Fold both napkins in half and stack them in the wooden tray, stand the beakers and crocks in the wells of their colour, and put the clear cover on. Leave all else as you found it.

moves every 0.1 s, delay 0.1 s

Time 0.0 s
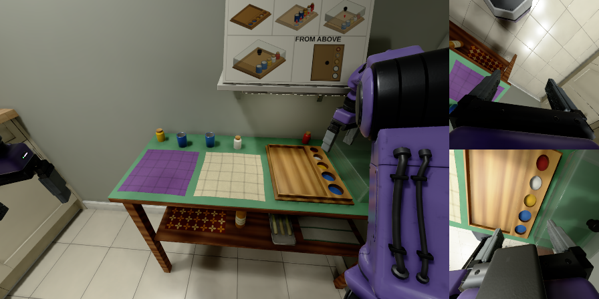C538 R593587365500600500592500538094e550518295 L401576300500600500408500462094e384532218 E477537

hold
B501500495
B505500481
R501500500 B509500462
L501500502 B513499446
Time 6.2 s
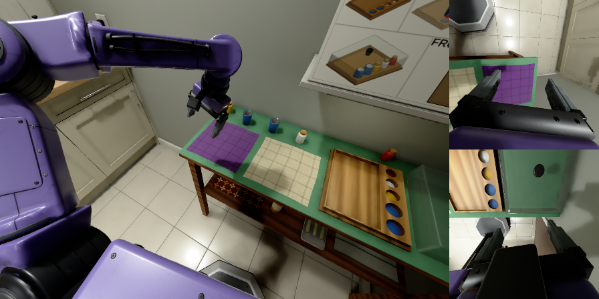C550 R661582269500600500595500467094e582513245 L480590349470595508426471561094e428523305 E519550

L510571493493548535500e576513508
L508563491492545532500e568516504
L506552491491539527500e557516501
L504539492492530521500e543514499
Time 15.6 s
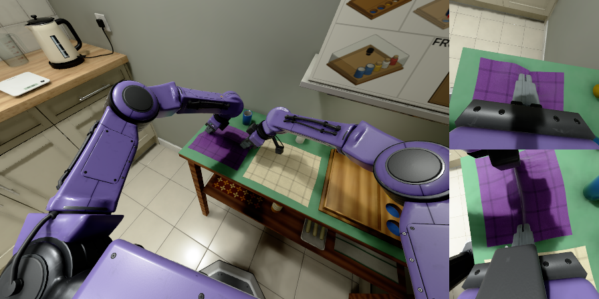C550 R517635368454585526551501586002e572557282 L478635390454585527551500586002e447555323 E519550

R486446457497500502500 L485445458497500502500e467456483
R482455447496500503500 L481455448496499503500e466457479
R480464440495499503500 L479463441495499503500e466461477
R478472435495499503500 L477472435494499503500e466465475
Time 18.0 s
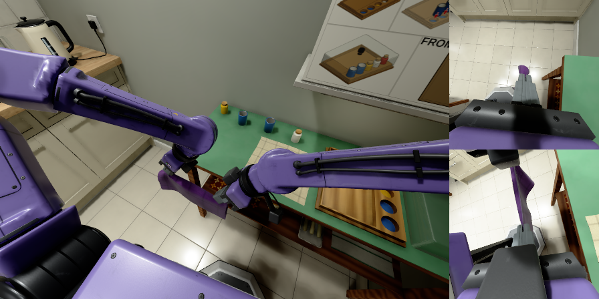C550 R493611298445583512550521584002e578516254 L454612321446583512550520585002e413522296 E519550

B515499443
R502500500 L502500501 B517499434
B519499428
L501500500500501501500 B520499424
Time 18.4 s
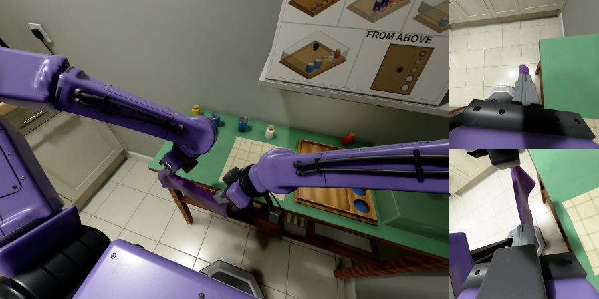C550 R493611298445583512550521584002e577516254 L454612321446583512549520585002e411522294 E519550

L501500500 B521498421
B521498420
B520498423
L500500499500500500500 B519498428
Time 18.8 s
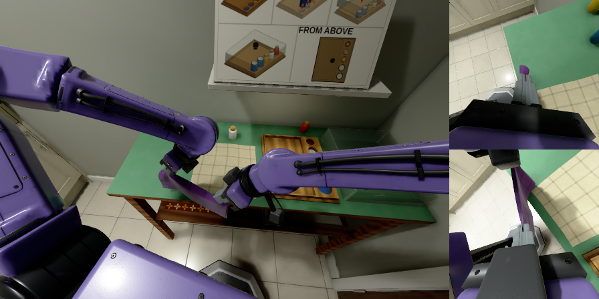C550 R493612298445583512549521584002e577516254 L454612321446583512550520584002e412522294 E519550

B518499434
B516499442
B513499451
B510499461
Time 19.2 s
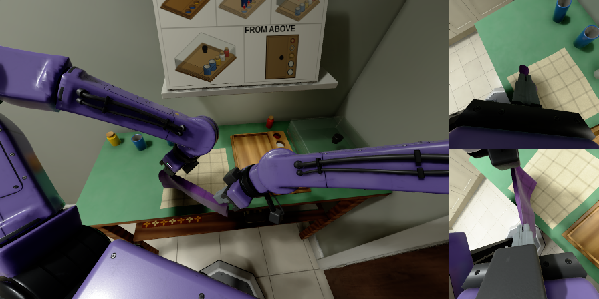C550 R493612298445583512549521584002e577516253 L454612321446583512550521584002e412522295 E519550

R499500499 L499499499 B507499474
B503499487
R498500499 L498500499
L498500499
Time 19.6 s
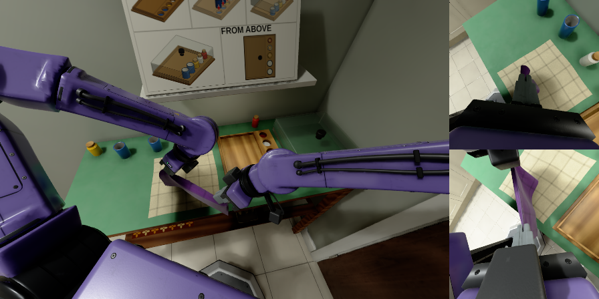C550 R493612298445583512549521584002e578516253 L454612321445583512550521584002e414522297 E519550

hold
hold
hold
hold
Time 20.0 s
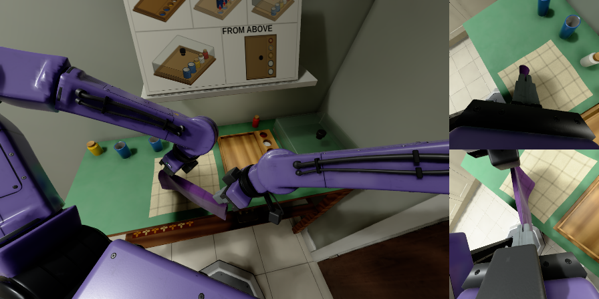C550 R493612298445583512549521584002e578516253 L454612321446583512550520584002e414522297 E519550

hold
B500500500
hold
hold
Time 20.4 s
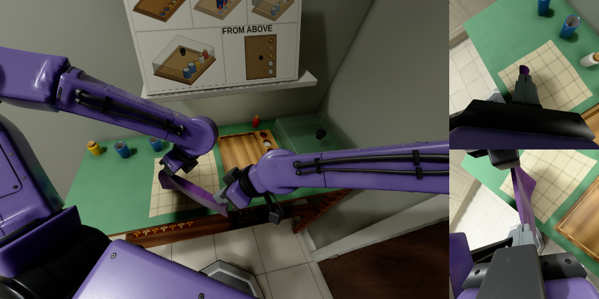C550 R493612298445583512549521584002e578516253 L454612321446583512550520584002e414522297 E519550

hold
hold
hold
hold
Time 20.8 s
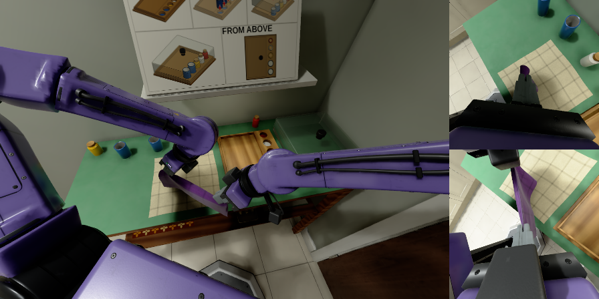C550 R493612298445583512549521584002e578516253 L454612321446583512550520584002e414522297 E519550

hold
hold
R503501495497503502500 L505501499497503502500
R506503491493505504500 L511503498493505504500
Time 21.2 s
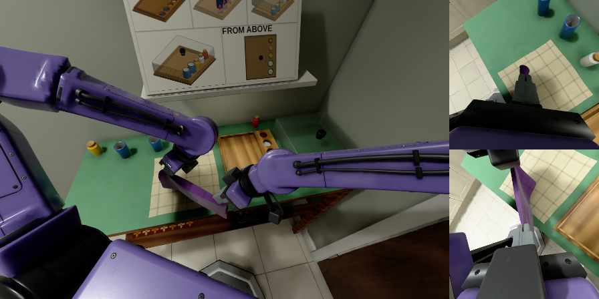C550 R493612298445583512550521584002e578516253 L454612321446583512550520584002e414522297 E519550

R511504488489509507500 L518504500489509507500
R514505487486512509500 L524505503487512509500
R514505491485514511500 L527504509486514511500
R513505495485515511500 L528504515486516512500
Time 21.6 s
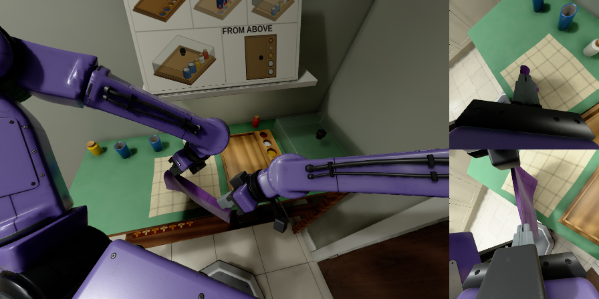C550 R496613294440579508556534576002e584518253 L459613321440580508556534576002e422522301 E519550

R510503503486517512500 L528504523486517512500
R509502510488518512500 L529503530487518511500e542518521
R506501519489519511500 L528502539489519511500e538521520
R504500527490520511500 L528500547491520511500e535523518
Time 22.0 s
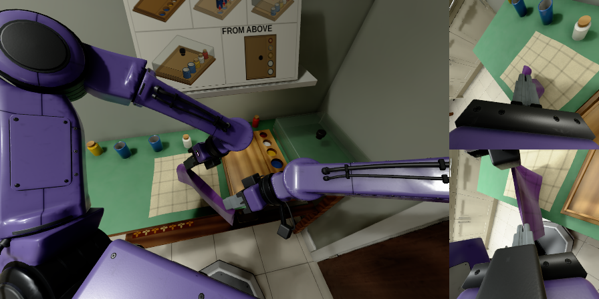C550 R499614295431572509562552558002e593524253 L468614328431572508562552558002e437525308 E519550

R502499536492521511500 L527499555492521511500e533525517
R501499542493522511500 L528498561494522510500e530528516
R502499546495522510500 L531499564495523510500e529531516
R504500548496522509500 L535500564496523509500e529535515
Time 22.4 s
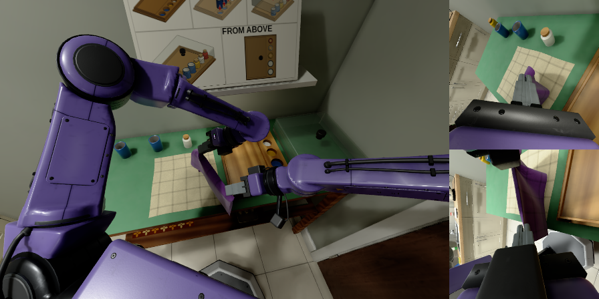C550 R500614307426565519566565538002e597530256 L477614345426565518566564538002e448533313 E519550

R510502547497521507500 L540502561498522507500e530537513
R518505544498519504500 L545504555499520504500e530539511
R528510536500516500500 L551509544501517500500e530539508
R537515527502512495500 L554514533502513495500
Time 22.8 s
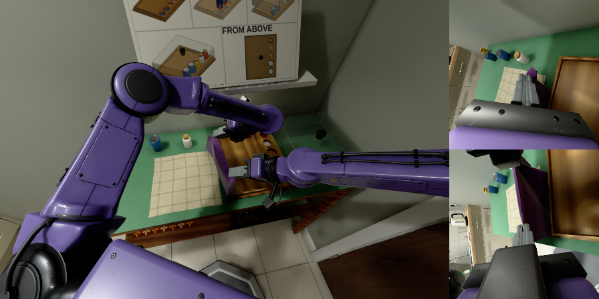C550 R503615321428560533568570520002e598535259 L491614364427561532568571520002e459544318 E519550

R543520519503508490500 L554520523504509490500
R545524514503505487500 L551525517504506486500
R543528511503503485500 L546528513504504484500
R539530509503502484500 L541530511504502483500
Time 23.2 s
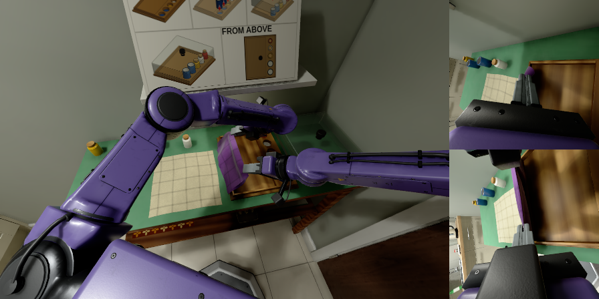C550 R515620327435565541575564516002e599534258 L505620371435565540575565515002e468556319 E519550

R535530507503501483500 L536530509504501483500
R531529506503501484500 L531529508504500484500e508523500
R527527505503500485500 L527528506504500485500
R523526504503500486500 L523526506504500486500
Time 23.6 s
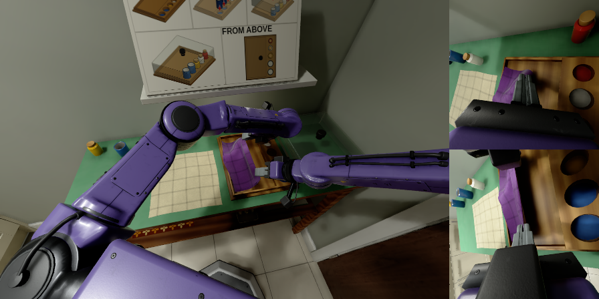C550 R528631330450574544586548517002e594531259 L519631374449574544586549517002e473564318 E519550

R519523503502500488500 L519523505503501487500
R515519502502500490500 L515519504503501489500
R509513501501500493500 L510512502
R505507501 L505506501501500496500
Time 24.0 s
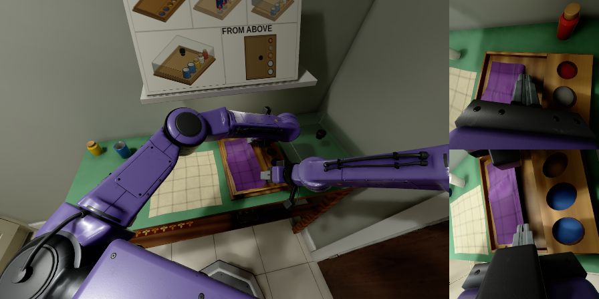C550 R534638331459579546591537518002e589530262 L525638375460579546591536518002e474568318 E519550

hold
hold
hold
R500499499500500500515 L500500500500500500515
R500497499500500500534 L499497500500500500534
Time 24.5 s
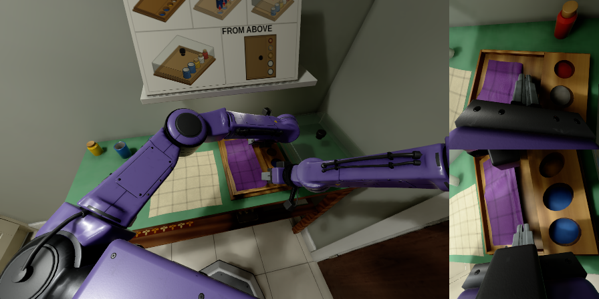C550 R534639332461580546592534518002e587530263 L526639376461580547592534518002e474569318 E519550

R499486498500499500500 L496487498500498500500
R497475496500496499500 L491475494500496499500
R493468489501490498500 L478468486501490498500
R489468483501484496500 L465468477501484496500e466464508
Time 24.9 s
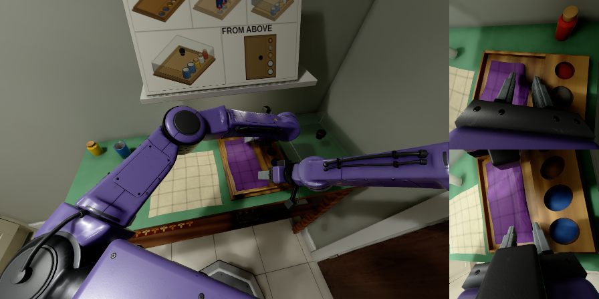C550 R534636331461580546592534519036e586528261 L525636375461580546592534519036e473566318 E519550

R485475479502479495500 L454475469502479495500e460464508
R483483479502476495500 L448484465502476495500e457465505
R481491481502475495500 L445491463502474495500e459468502
R481495484502474495500 L445495463502473496500e460470499
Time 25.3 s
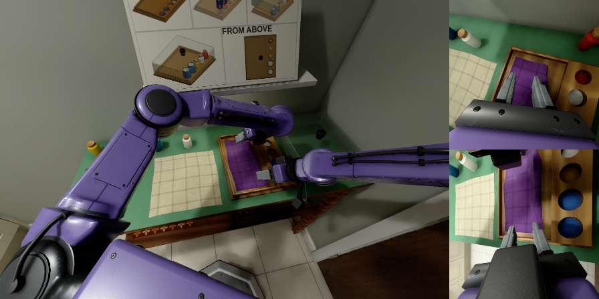C550 R530627326456581539588529538036e587522256 L513627367457581540588529537036e461555321 E519550

R479497487503474495500 L445497464502473496500
R478498491503474496500 L445498465502473496500
R476499495504475496500 L445499467503473496500
R475499498504475496500 L445500468503473496500e461480492
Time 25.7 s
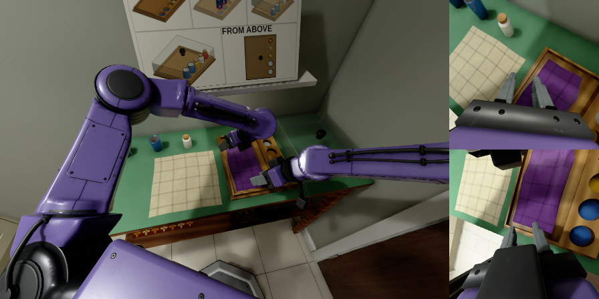C550 R524626321451583528575523562036e589524256 L496626356452582530576522561036e448545320 E519550

R474500501505474496500 L447501469503473497500e461483491
R472500503505474497500 L447501470504473497500e461485490
R471501506505474497500 L449501471504474498500e462486488
R469501508505475498500 L450501472504474498500
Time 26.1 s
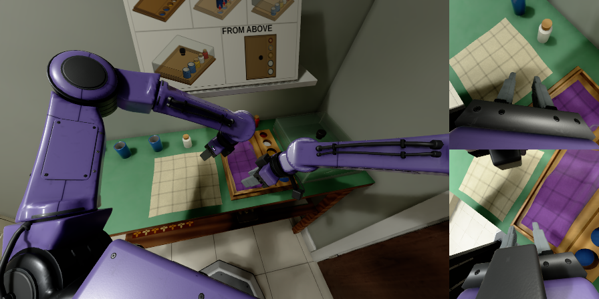C550 R516626321448584518555517582036e588528261 L479626346448584519556516581036e436539318 E519550

R467502511505475498500 L451502474504474498500
R466502514505475498500 L451503475505473498500
R464502517506475499500 L452504477505473499500
R462503519506475499500 L453504479505473499500e463497484
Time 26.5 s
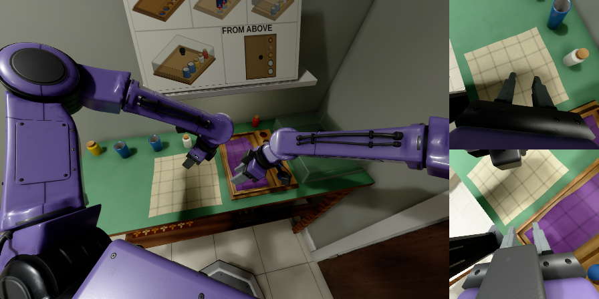C550 R507626323447584509533512594036e584535269 L465626339447584509535511593036e424535313 E519550

R460506522506475500500 L454506482505474500500e464500485
R459510524506475500500 L456510485505474500500e466504486
R460519523505477500500 L460519487505476501500e473508491
R464527520505480500500 L466528489504479501500
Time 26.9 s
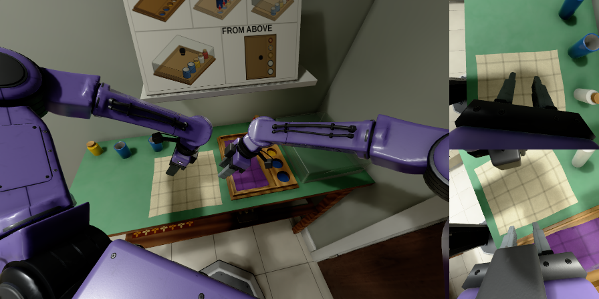C550 R493628331447585497502505600036e575545278 L448628332447585498503504600036e412535308 E519550

R474531514504486501500 L476532492503485501500
R485530509503492501500 L486531495
R494522504 L494521497501496500500
R498512502501499500500
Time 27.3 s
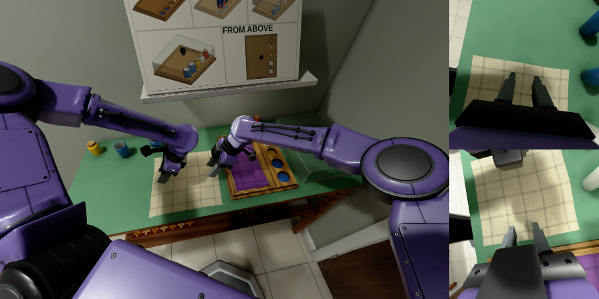C550 R484635336448585491485501599036e565558284 L440636329448585491485501599036e407538308 E519550

hold
hold
hold
hold
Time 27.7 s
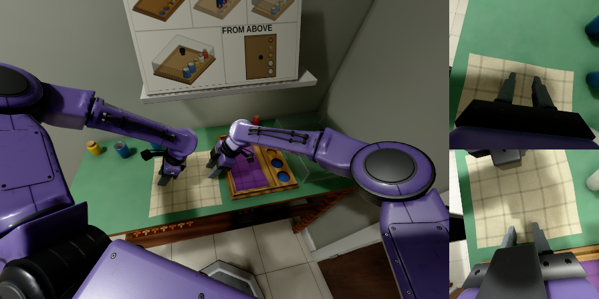C550 R483639337448585491483500598036e564560285 L439640329448585491483500598036e407540309 E519550

R500501499 L500501500
R500503499 L499502500
R499504499 L498504499
R498505499 L498505499
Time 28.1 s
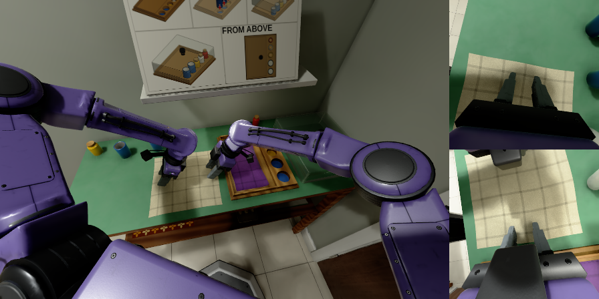C550 R483640336448585491483500598036e564560285 L438640329448585491483500598036e407540309 E519550

R498505500 L498505499
R498505499 L498505500
R499505499 L499505500
R499505499 L499505500
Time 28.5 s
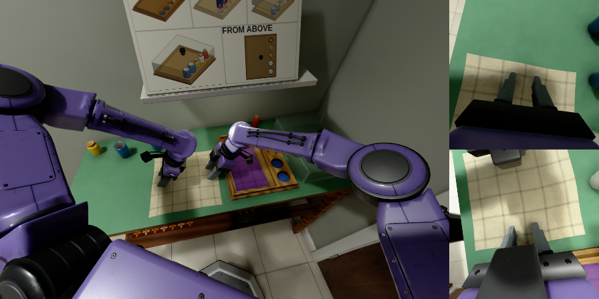C550 R482642336448585491483500599036e563561285 L438642329448585491483500599036e407541309 E519550

R499505500 L500505499
R500505500 L500505499
R500505500 L500505500
R500500500 L500500500
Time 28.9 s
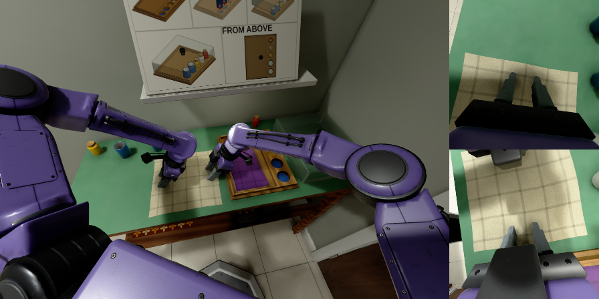C550 R482643336448585491483500599036e563562285 L438643329448585491483500599036e407541310 E519550

hold
hold
hold
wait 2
R500502500 L500502500
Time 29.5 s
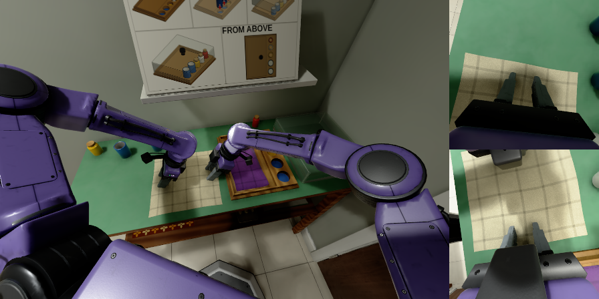C550 R482643336448585491483500599036e563562285 L438643329448585491483500599036e408541310 E519550

R500504500500500500490 L500504500500500500490
R500505500500500500490 L500505500500500500490
R500505500500500500490 L500505500500500500490
R500505501500500500490 L500504500500500500490
